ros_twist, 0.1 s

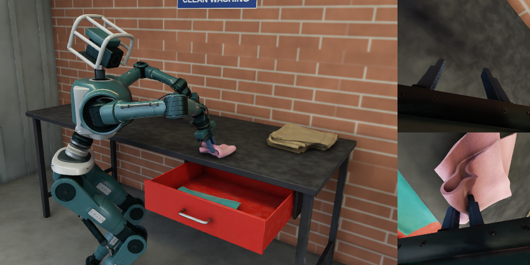R 527 -100 836, 41 6 -91, 65 68 34, 16. L 513 344 911, 47 40 -79, 86 -42 30, 70. Base. Camera 172 -1599 1377, 18 94 -29, 98 -18 3

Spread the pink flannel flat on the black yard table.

right_twist: {linear: {x: -0.009, y: -0.020, z: 0.009}, angular: {x: 0.00, y: 0.00, z: 0.00}}
right_gripper: {position: 0.030}
left_twist: {linear: {x: 0.000, y: 0.000, z: 0.000}, angular: {x: 0.00, y: 0.00, z: 0.00}}
left_gripper: {position: 0.070}
cmd_vel: {linear: {x: 0.000, y: 0.000}, angular: {z: 0.00}}
